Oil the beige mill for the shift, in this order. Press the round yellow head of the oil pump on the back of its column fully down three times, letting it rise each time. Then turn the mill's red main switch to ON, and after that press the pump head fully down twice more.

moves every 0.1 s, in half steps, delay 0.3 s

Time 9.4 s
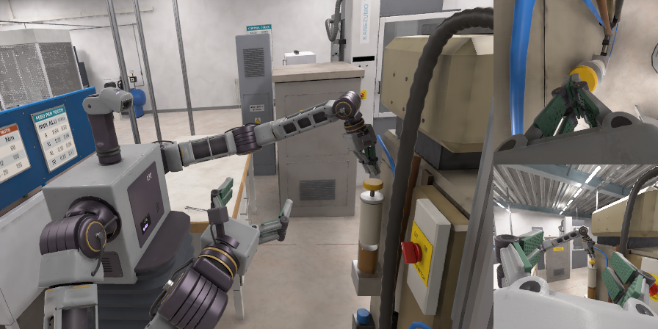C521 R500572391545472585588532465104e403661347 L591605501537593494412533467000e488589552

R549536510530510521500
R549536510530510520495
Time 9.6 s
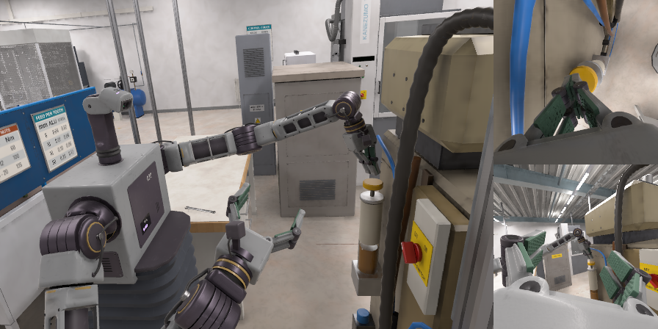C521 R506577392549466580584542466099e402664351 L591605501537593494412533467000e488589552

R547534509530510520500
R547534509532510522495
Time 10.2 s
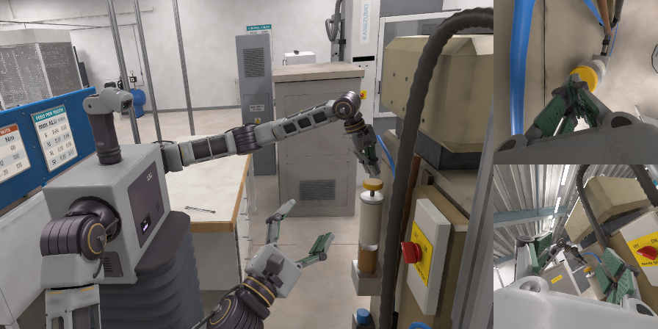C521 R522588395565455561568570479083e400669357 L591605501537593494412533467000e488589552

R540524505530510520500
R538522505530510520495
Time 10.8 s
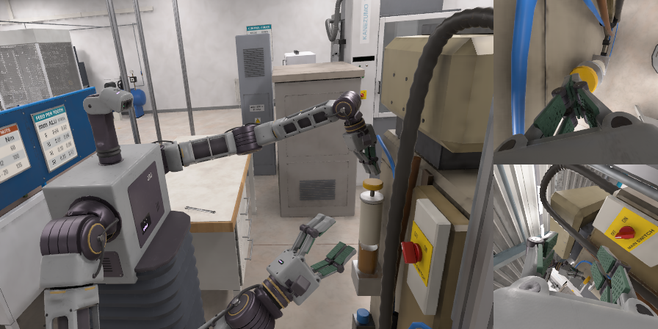C521 R536597396580455539549587500068e401665352 L592605501537593494412533467000e488589552

R531516499530510521500
R531516499530508521500
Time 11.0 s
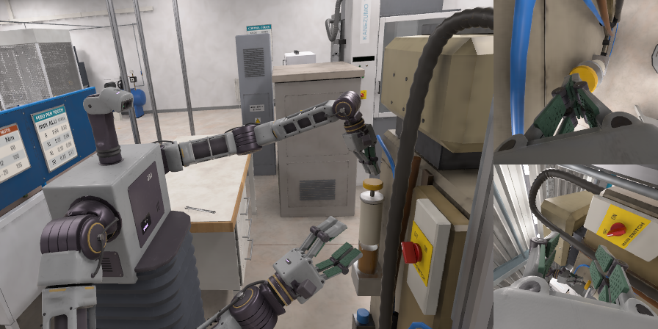C521 R540600397585457531543590509062e403659345 L591605501537593494412533467000e488589552

R529514501530508521500
R529512501530510521500
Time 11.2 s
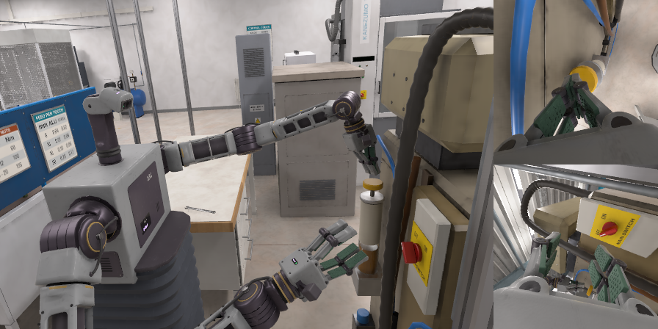C521 R544602396588460524537591518062e406653341 L591605501537593494412533467000e488589552

R527508500530510521500e544476498
R525508500530508521500 Le503506486
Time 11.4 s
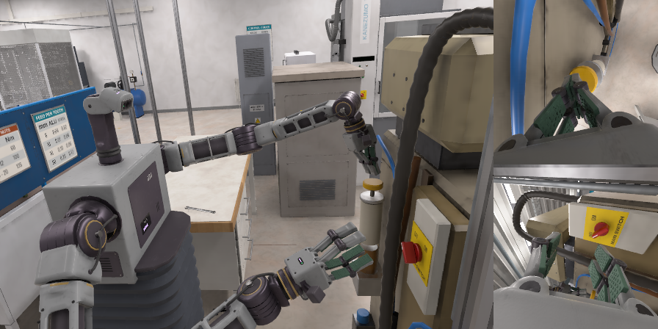C521 R548604396592464517530591527062e410650339 L591605501537593494412533467000e488589552

R523506499530508521500
R522508501530510521500
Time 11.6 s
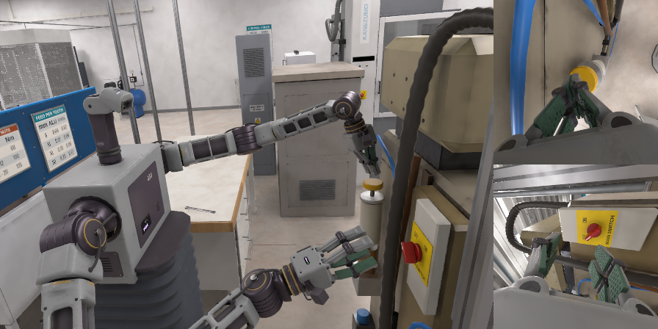C521 R551605396595470510524590536062e414648339 L591605501537593494412533467000e488589552

R522504501530510521500
R520502503530508520500
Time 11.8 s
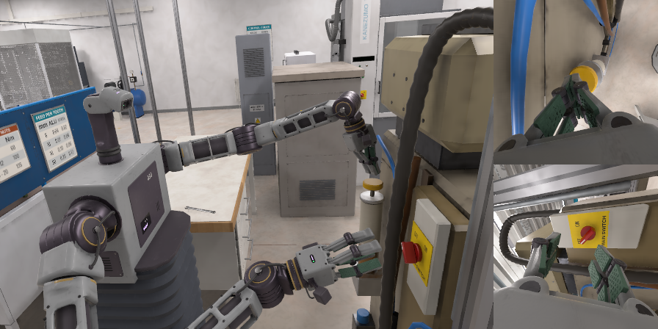C521 R554606396597477505518587546062e417646339 L591605501537593494412533467000e488590552

R516500502527506517500
R510500500521506515500
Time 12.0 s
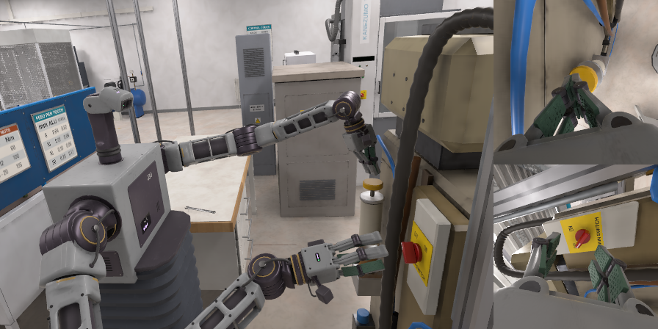C521 R557608396599484499513583554062e421647341 L591605501537593494412533467000e488590552

R506498501516506512500
R504496501511504507500
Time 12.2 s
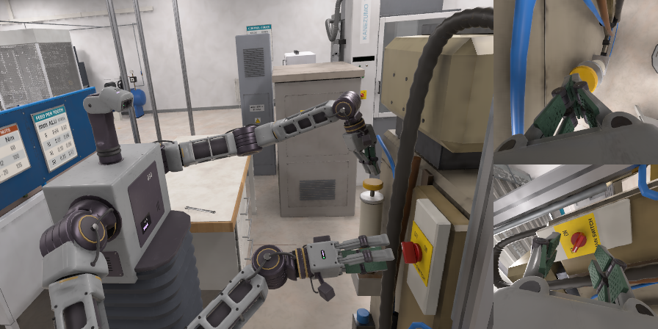C521 R560608396600493495509576565062e425647343 L591605501537593494412533467000e488590552

hold
hold
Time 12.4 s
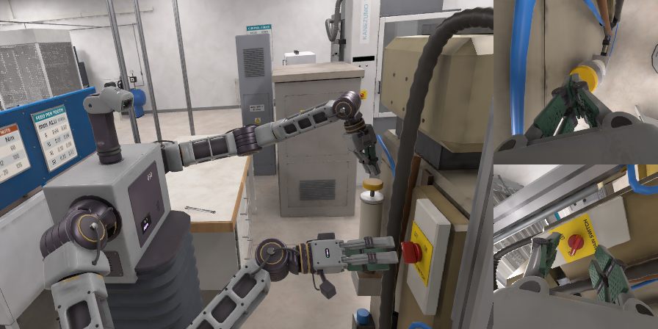C521 R560608396600497493507573568062e427647345 L591605501537593494412533467000e488590552

hold
hold
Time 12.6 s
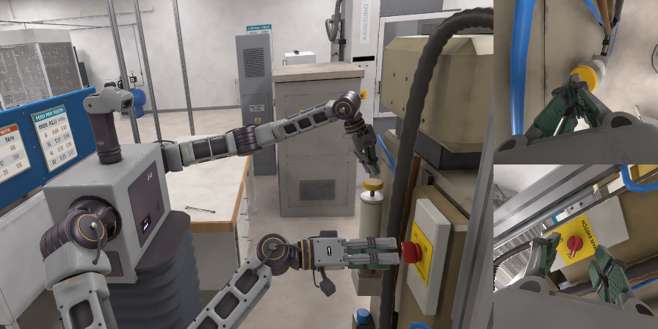C521 R561608396600500492506571570062e428647345 L591605501537593494412533467000e488590552

hold
R495494503
R495492503
hold
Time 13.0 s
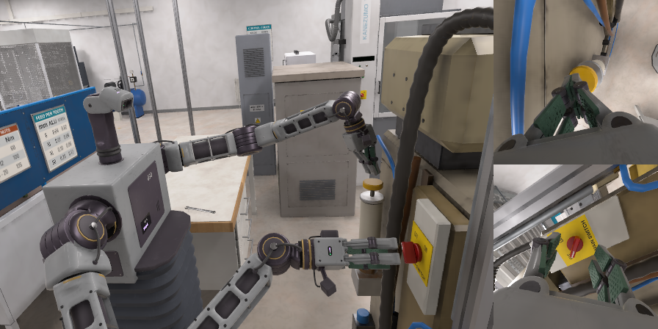C521 R561608396600500492506571570062e428647345 L591605501537593494412533467000e488590552

hold
hold
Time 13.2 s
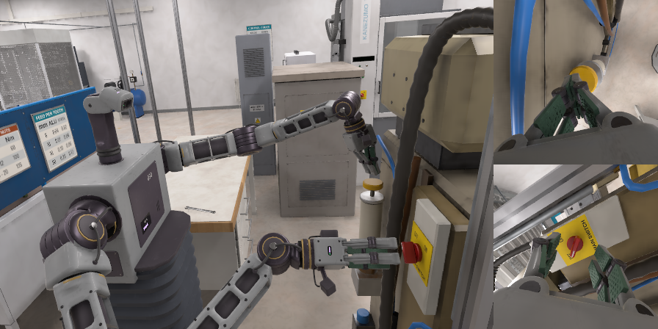C521 R561608396600500492506571570062e428647345 L591605501537593494412533467000e488590552

R512496501502500500483
R527494500502500500476
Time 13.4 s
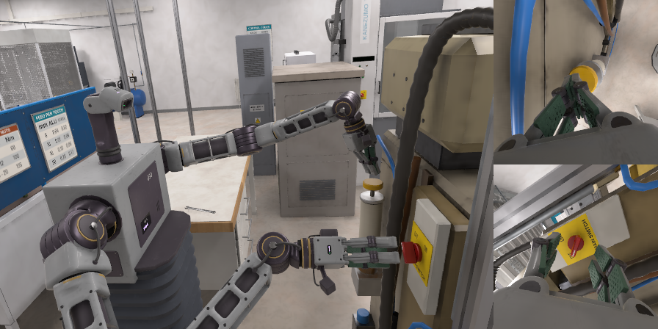C521 R561608396600500492506571570062e428647345 L591605501537593494412533467000e488590552

R535496500
R533496500500500500487
R523496499
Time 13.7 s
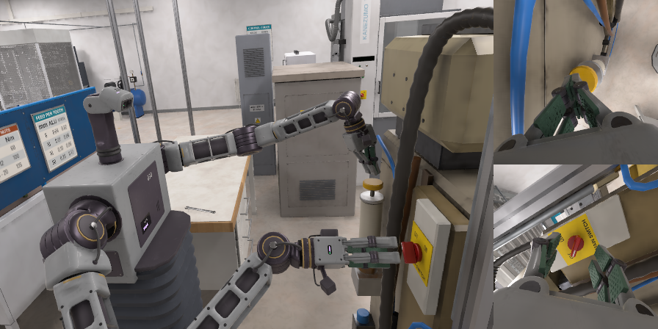C521 R563608396600500492506570571057e430647347 L591605501537593494412533467000e488590552

R515496499
hold
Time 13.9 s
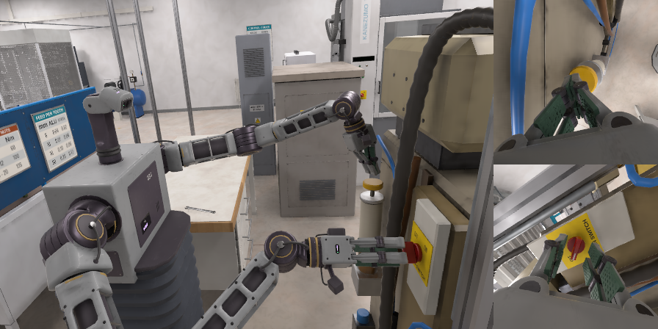C521 R567608396600500492506570571036e433647348 L591605501537593494412533467000e488590552

hold
hold
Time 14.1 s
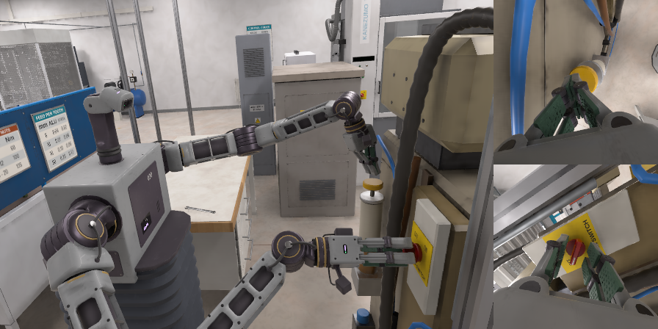C521 R569607396600500492506570571036e434647349 L592605501537593494412533467000e488590552

R498496501500500500464
hold
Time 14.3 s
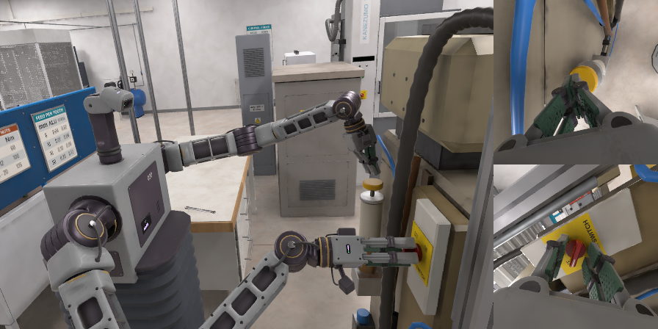C521 R570608396600500492506570571036e434647349 L591605501537593494412533467000e488590552

hold
hold
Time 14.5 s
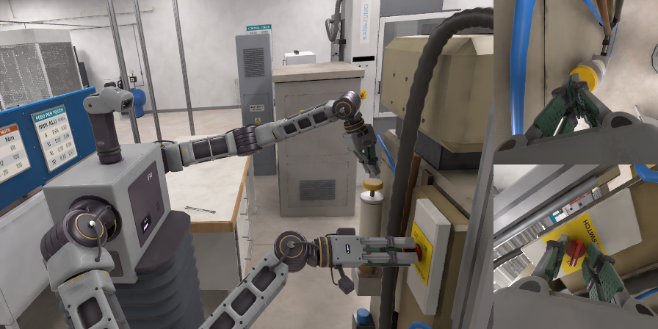C521 R570608396600500492506570571036e434647349 L591605501537593494412533467000e488590552

hold
R498496501500500500500
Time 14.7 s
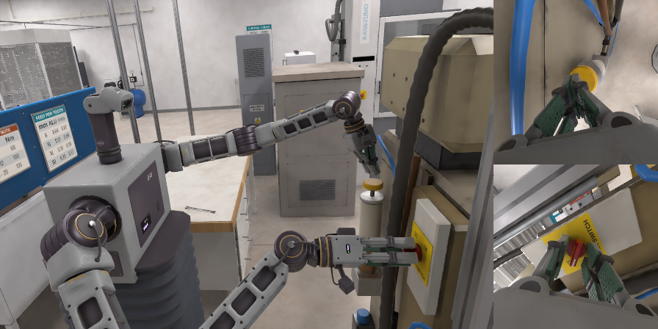C521 R570607396600500492506570571020e434647349 L591605501537593494412533467000e488590552

hold
hold
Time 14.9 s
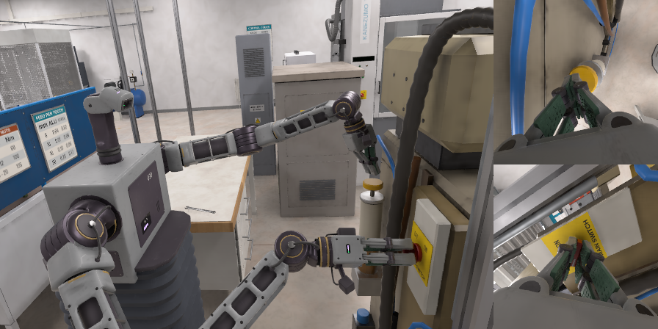C521 R570608396600500492506570571010e434647349 L591605501537593494412533467000e488590552

R498496501516500500500
R498496501538500497500
R497496503565500495500
R497498503588500492500e505556565
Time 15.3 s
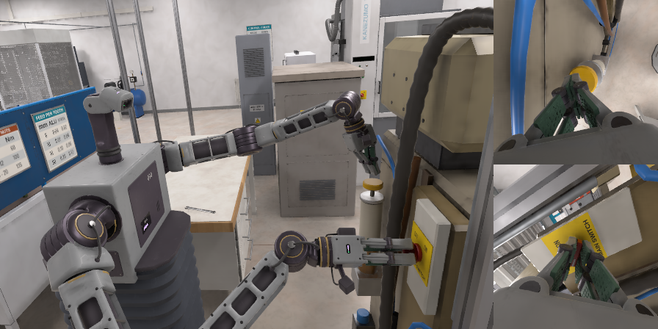C521 R570608396600500492506567574010e434648350 L591605501537593494412533467000e488590552

R497498505601500491500
R496498507605500490500
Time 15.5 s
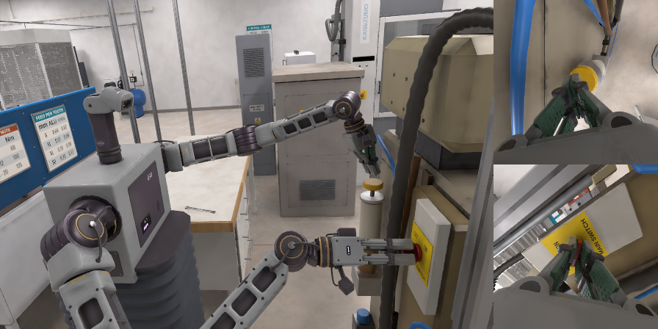C521 R570607396600500492506556583010e434652354 L591605501537593494412533467000e488590552

R498498508605502490500
R498498510603502491500
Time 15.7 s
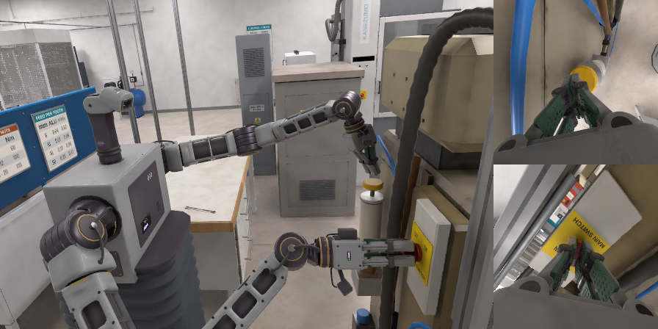C521 R570607396600500492507524597010e434659362 L591605501537593494412533467000e488590552

R498498510588500492500
R498498510569500494500e506520578
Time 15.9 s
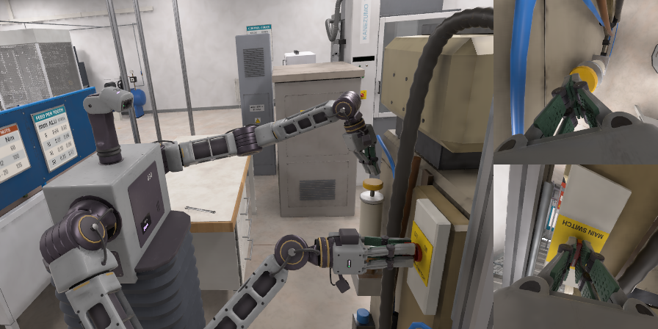C521 R570607395600500492508487599010e434666373 L591605501537593494412533467000e488590552

R498498510546500497500e506510553
R498498510528500496500 L498498501
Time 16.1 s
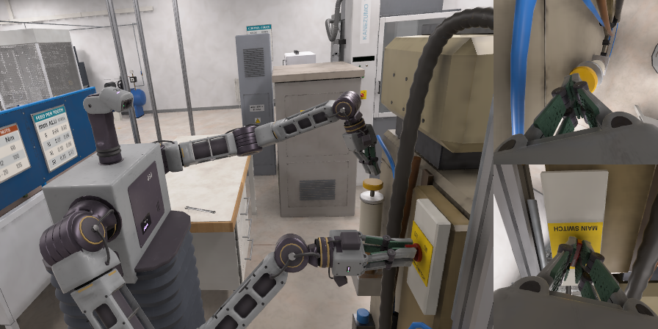C521 R570607395600500492507452588010e435670384 L591605501537593494412533467000e488590552

hold
hold
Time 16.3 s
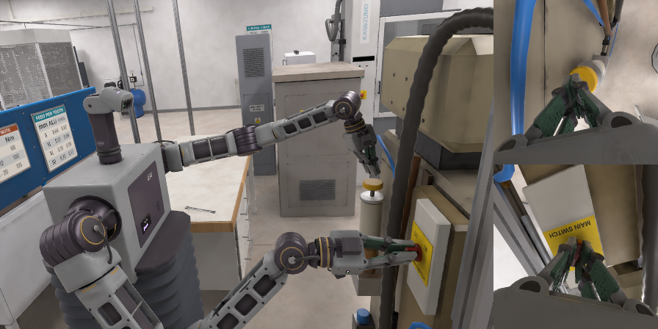C521 R570607395600500492506434575010e435671390 L591605501537593494412533467000e488590552

hold
R498498510502498499526
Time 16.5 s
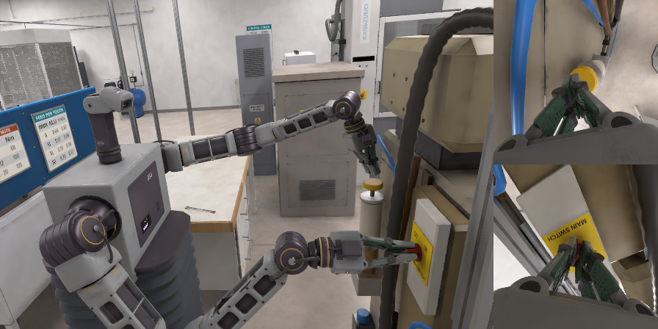C521 R570607395600500492506428570010e435671392 L592605501537593494412533467000e488590552

hold
R497498505500500500500
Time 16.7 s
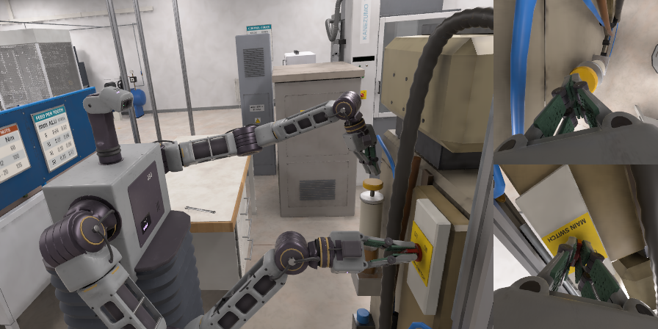C521 R570607395600500492506429570010e435671392 L592605501537593494412533467000e488590552

L495496503
R498496501
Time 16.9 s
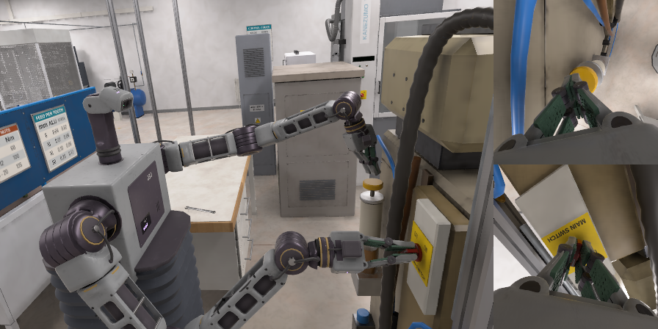C521 R570608396600500493505428569020e435672392 L592605501537593494412533467000e488590552

R498496500
R485496501500500500522
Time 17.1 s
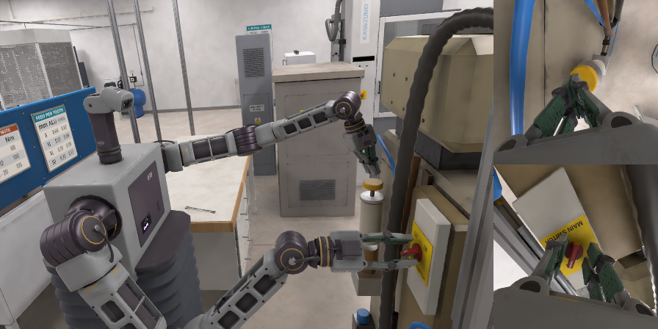C521 R570608396600500492506428569036e435672392 L592605501537593494412533467000e488590552

R463496501
R435496507500500500540
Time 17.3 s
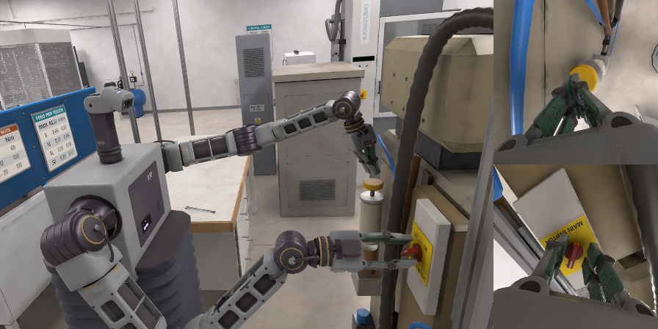C521 R570607396600500492506428569036e435672392 L591605501537593494412533467000e488590552

R407496511500500498540 L496496501
R401496511500500500540
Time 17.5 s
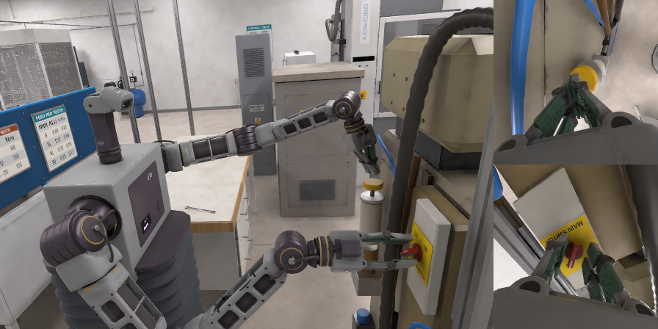C521 R568607396600501492506428569043e433673392 L592605501537593494412533467000e488590552

R411496510500500500523e444522493
R433496507e459514492 L496498499
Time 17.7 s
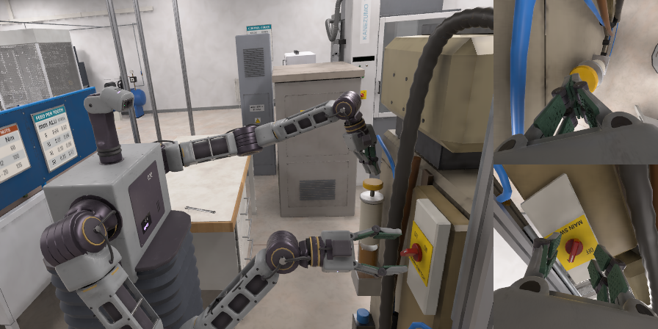C521 R561608397600501492506428569080e427676392 L592605501537593494412533467000e488590552

R452498505
R470498503
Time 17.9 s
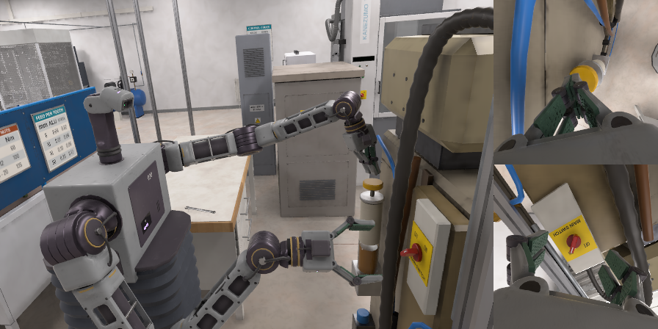C521 R550607398600500492506428569111e420679392 L591605501537593494412533467000e488589552

hold
hold
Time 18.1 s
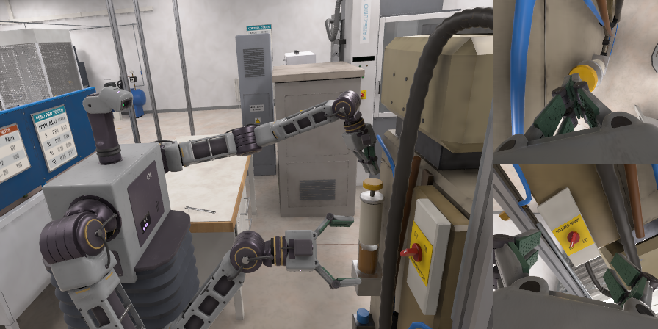C521 R544607398600500492506428569112e416680392 L591605501537593494412533467000e488590552

hold
R496496499
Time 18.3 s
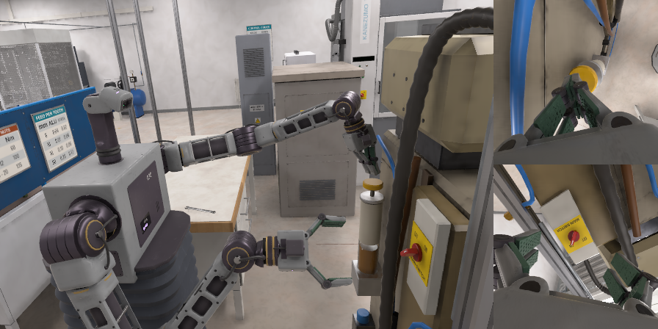C521 R541608399600500492506428569112e415680392 L592605501537593494412533467000e488590552

L496504501
L496518501
L496532501
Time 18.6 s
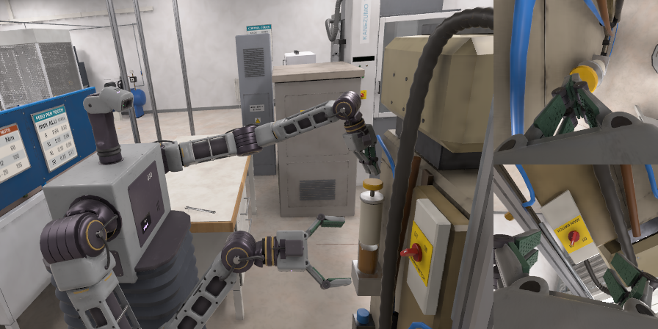C521 R542608399600500492506428569112e415680392 L592605501537593494412533467000e488590552

L498540501
L498542501
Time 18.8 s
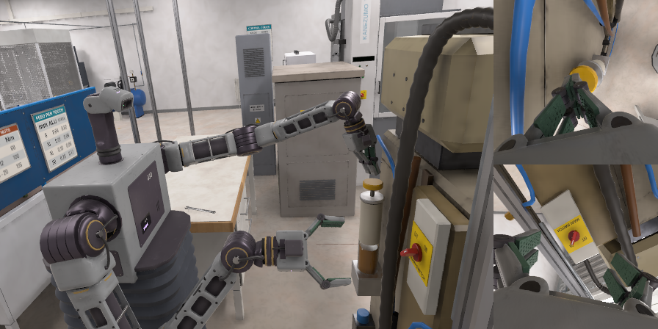C521 R541607398600500492506428569112e415680392 L591606501537593494412533467000e488591552

L496542501
L496544501
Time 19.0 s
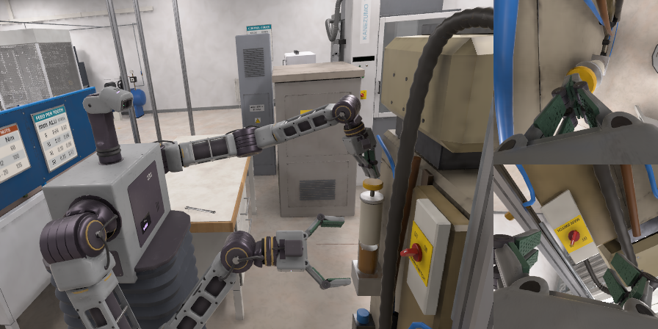C521 R541607398600500492506428569112e415680392 L591610501537593494412533467000e488593554

L496542501
L496540501
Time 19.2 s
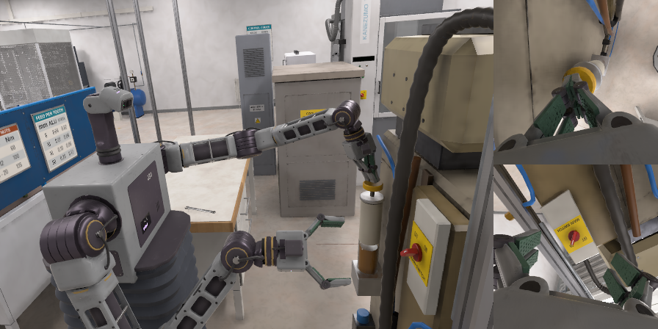C521 R541607398600500492506428569112e415680392 L591614501538592494412534467000e488595555

L496538501
L498534501
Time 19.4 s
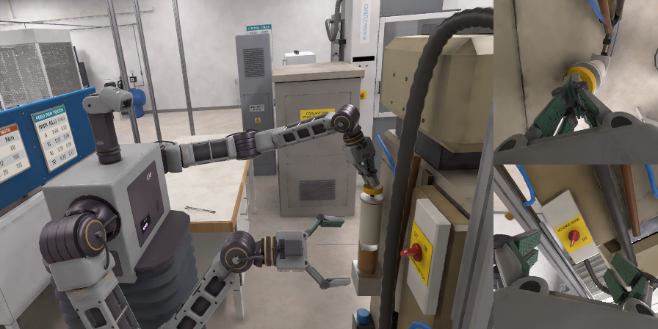C521 R541607398600500492506428569112e415680392 L591617501538592494412534467000e488596555

hold
L498520501
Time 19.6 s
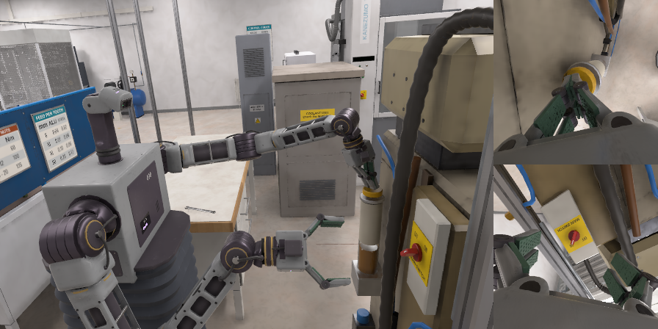C521 R541607398600500492506428569112e415680392 L591619501539592494412535468000e488597556

L498496501
L498470501
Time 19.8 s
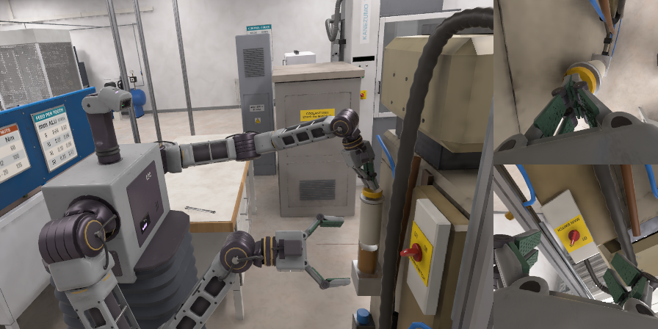C521 R541607398600500492506428569112e415680392 L591619501539592495412536468000e488597556

L498450501
L496454501
